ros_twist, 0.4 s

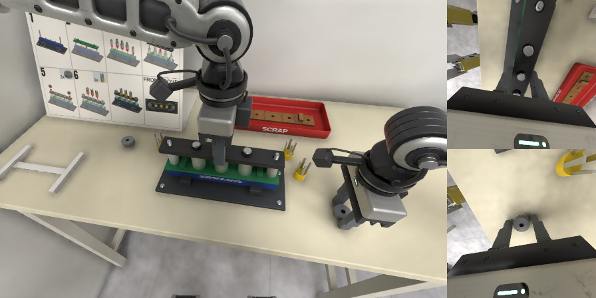R 290 -232 865, 0 0 -100, 99 -14 0, 42. L 366 8 961, 0 1 -100, 99 -15 0, 36. Base. Head 1 49. Camera 118 1 1250, 65 1 -76, 1 -100 0

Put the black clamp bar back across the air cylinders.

right_twist: {linear: {x: 0.000, y: 0.000, z: 0.000}, angular: {x: 0.00, y: 0.00, z: 0.00}}
right_gripper: {position: 0.042}
left_twist: {linear: {x: 0.000, y: 0.001, z: -0.005}, angular: {x: 0.00, y: 0.00, z: 0.00}}
left_gripper: {position: 0.000}
cmd_vel: {linear: {x: 0.000, y: 0.000}, angular: {z: 0.000}}
head: {pan: 0.00, tilt: 0.00}
